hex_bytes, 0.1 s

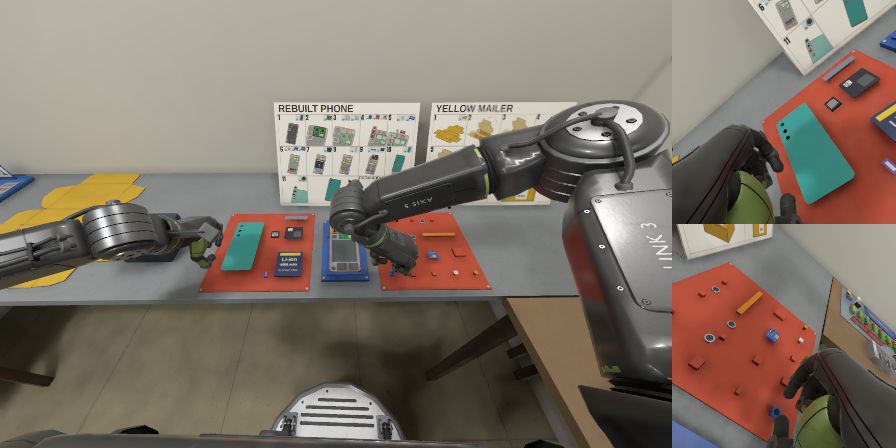R 131 450 295, 2 100 1, 100 -2 3, 9, tips 17 29 106, 18 64 108, 7 43 74, -10 41 66, -22 39 60. L -278 424 308, 0 100 0, 2 0 -100, 13, tips 17 -27 107, 17 -67 108, 6 -43 74, -10 -40 66, -21 -39 60. Base. Camera 487, 0 73 69, 100 0 0

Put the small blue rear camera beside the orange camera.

800800800800800800E75800800800800800800800800800800800800800800800800800800800800800DB2800800800800800800800800800800800800800800800800800800
